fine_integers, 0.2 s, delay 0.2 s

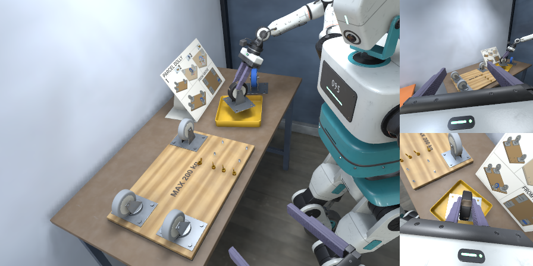R 350 -520 168, 54 15 -83, 28 -96 0, 30. L 461 405 427, 46 -89 -7, -89 -46 3, 128. Base. Camera 536 686 919, 2 -77 -64, -98 10 -15
34967,-52022,16843,-29018,-4087,-8845,2970,46091,40549,42671,16244,-9539,14858,12800,0,0,0

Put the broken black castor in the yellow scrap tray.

34923,-51791,15678,-29010,-4092,-8889,1943,46053,40603,42664,16236,-9535,14864,12800,0,-3,-1
